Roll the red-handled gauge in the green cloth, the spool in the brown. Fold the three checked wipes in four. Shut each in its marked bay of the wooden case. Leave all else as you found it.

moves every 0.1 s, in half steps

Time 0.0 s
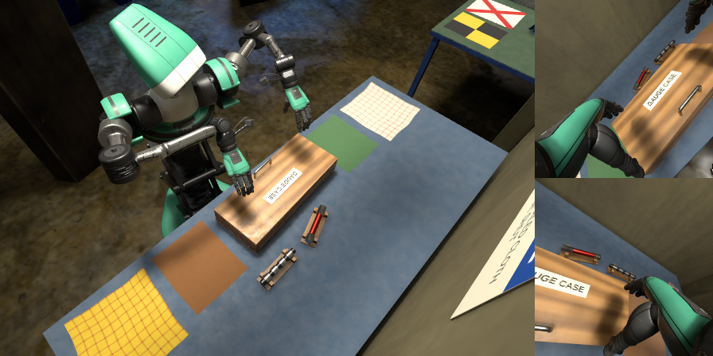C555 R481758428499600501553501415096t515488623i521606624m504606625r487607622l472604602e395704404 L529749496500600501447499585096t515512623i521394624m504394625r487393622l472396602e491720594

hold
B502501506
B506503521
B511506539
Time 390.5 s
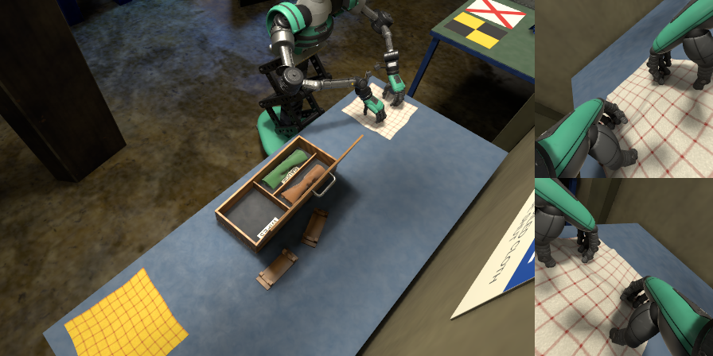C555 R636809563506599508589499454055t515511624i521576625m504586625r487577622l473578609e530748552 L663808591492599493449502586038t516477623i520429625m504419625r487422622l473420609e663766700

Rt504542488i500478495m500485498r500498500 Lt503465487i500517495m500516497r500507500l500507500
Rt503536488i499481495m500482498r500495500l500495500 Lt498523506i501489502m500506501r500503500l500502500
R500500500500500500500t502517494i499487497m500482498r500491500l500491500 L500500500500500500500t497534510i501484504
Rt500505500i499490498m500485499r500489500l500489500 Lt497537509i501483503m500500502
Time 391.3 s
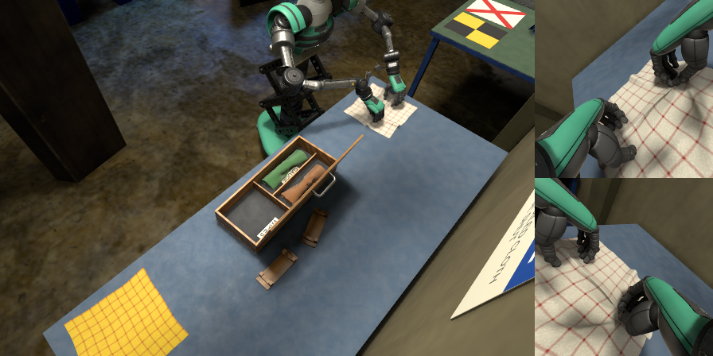C555 R637809563506599508589498454000t517548618i521555623m504559622r487560621l472562609e530748552 L664808590493599492449503586041t515482624i521425626m504427626r487425622l473423609e663766700

R500502500t500506498i500488497m500498501r500495500
Rt499500501i499492498m500500502r500496500l500497500 Lm500498500
Rt499497502i499494499m500501502r500497500l500497500
Rt499495503i499495499r500497500l500496500
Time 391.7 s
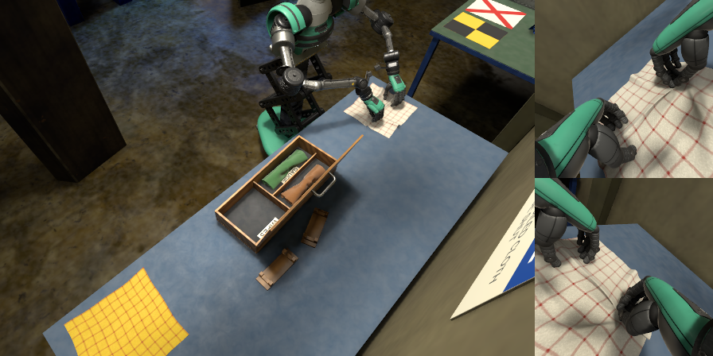C555 R637809563506599508589498454000t515546620i521554624m504558624r487555622l472557609e530748552 L664808590493599492449503586041t515482624i521425625m504427625r487425622l473423609e663766700

Rt500494503i500496500m500501501r500497500
Rt500494503i500498500 Lt499501501m500498500
Rt501495502r500498500l500498500
R500498500t500493502i500508500m500502501r500508500l500505500 Lt500496500i500505500m500505500r500505500l500505500
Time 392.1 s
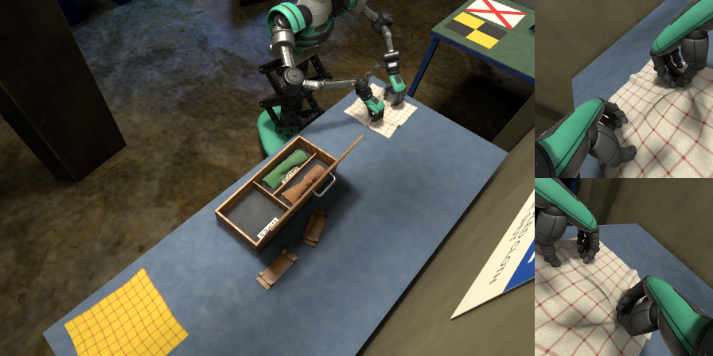C555 R637809563506599508589498454000t515539623i521552625m504558624r487552622l472554609e530748552 L664808590493599493449503586041t515481625i521425625m504425625r487425622l473423609e663766700

R500494500t500488502i500517500m500509502r501511500l500514500 L502504499t500494500m500505500
R500492500t500484501i500519500m500517501r501515500l500517500 Li500505500m500505500r500505500l500505500
Rt500485500i500516500r500516500l500513500 Lt500494500i500505500m500505500r500505500l500505500
Rt500490500r500513500l501510500 Lt500498499i500505500m500505500r500505500l500505500
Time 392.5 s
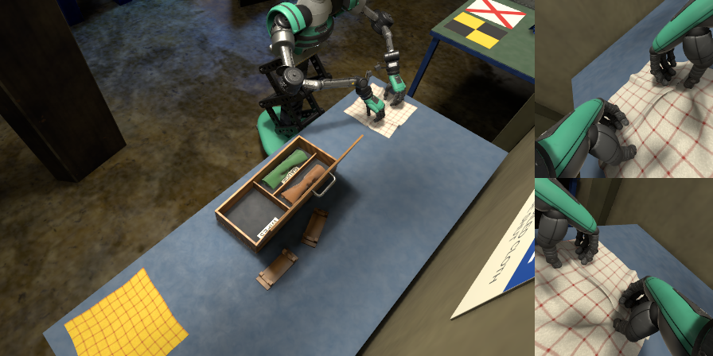C555 R637808563506599508589498454032t515524624i521570625m504572625r488567622l472569610e530748552 L664808590492599493449502586035t515481625i521431625m504431625r487431622l473429609e663766700

Rl500507500 L502500499500500500500i500505500m500505500r500505500l500505500
Rr500503500 Li500505500m500506500r500505500l500505500
Li500505500m500506500r500505500l500505500
L498500501i500505500m500506500r500505500l500505500
